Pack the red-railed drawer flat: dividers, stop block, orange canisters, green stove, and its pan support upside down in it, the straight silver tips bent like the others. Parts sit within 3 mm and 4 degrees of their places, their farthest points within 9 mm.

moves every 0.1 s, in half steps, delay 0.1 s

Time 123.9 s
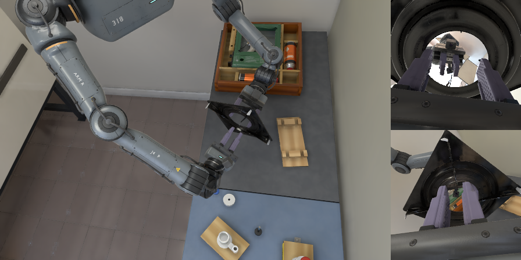C559 R509716373554500584578538450023e421660355 L515731395450512414582538457068e509692510

L531530606542480469500
L532530609542478469500
L533530610542478469500
L533530610542476469500
L533530610544476470500e446456565
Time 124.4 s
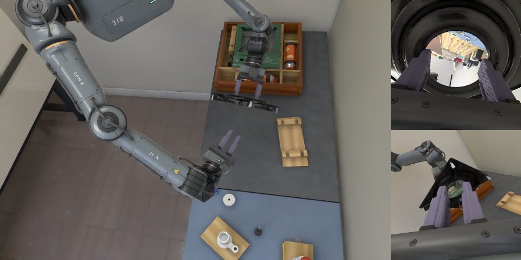C559 R508716372554500584578539451023e421659355 L523740425476558422596523488072e498681538

L532528613544478473500e450458553
L533526614544478473500
L534526617545476471500
L533526616543476472500
L532526618539476475500
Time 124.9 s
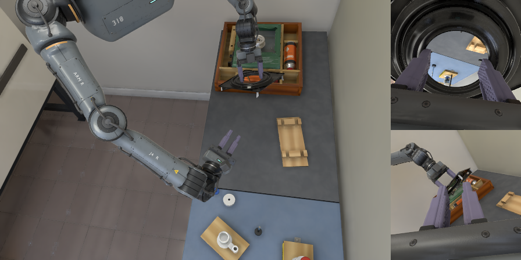C559 R508716372554500584578539451023e421659355 L532747457512588453599495515073e484669552

L531528620534478481500
L526534620523480493500
L525538621514482503500
L525540621508484511500e497482512
L525540621506486516500e479512488
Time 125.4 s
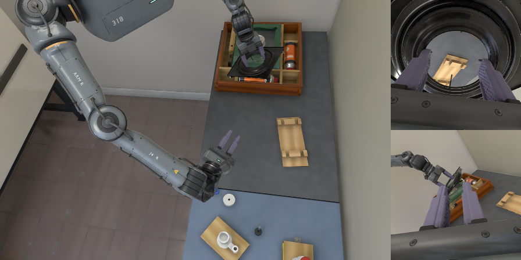C559 R508716371554500584578539450023e421659355 L540756490529594483593477530073e473660558

L524540621506484516500e480524481
L520542619506484516500e511510496
L524538621506484516500
L525536621506484514500
L524538621506484514500
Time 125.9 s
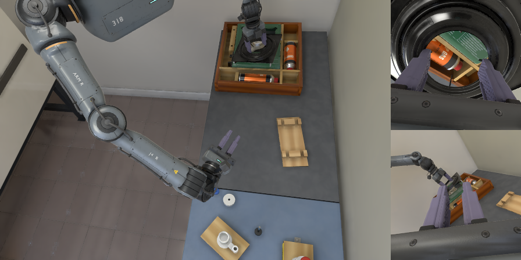C559 R508716372554500584578539450023e421659355 L547767524516598491590490543073e475662557

L522538620508484515500
L524536614508486515500
L523532604507486512500
L514524580507490508500
L508514553505494504500
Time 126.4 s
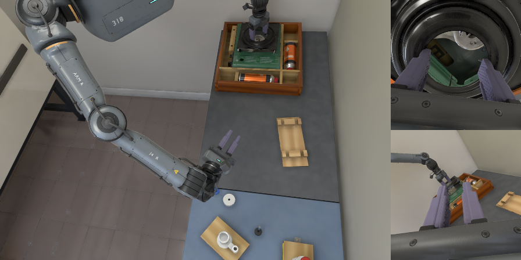C559 R508716371554500584578539450023e421659355 L553778556503600498584499555073e492663556

L503506526503496504500
hold
hold
hold
hold
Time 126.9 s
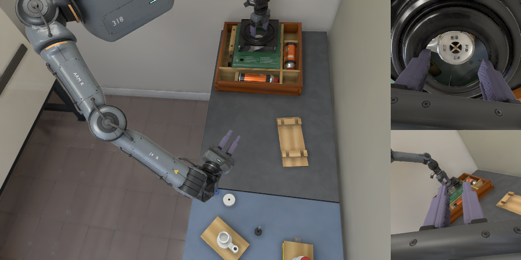C559 R508716371554500584578539450023e421659355 L554780563500600500582500558073e497664555

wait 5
L500500500
L500506500
L500512500
L502520501
L502528501502498501500
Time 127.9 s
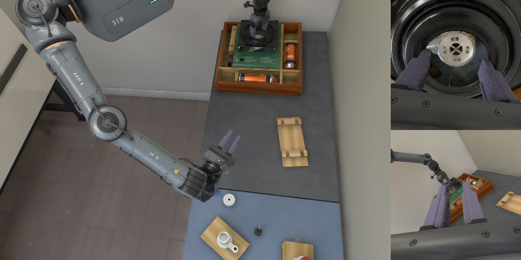C559 R508716371554500584578539450023e421659355 L554782563500600500582500558073e497664554

L501530498
L501528498
L499522502
L501518503
L502512501
